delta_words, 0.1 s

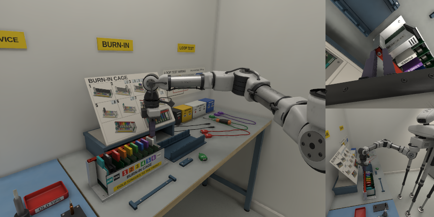R -46 330 715, 0 100 1, 28 1 -96, 13. Base. Camera 1311, 0 29 96, 100 -1 0

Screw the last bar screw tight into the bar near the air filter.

R up 13 tipaway 0
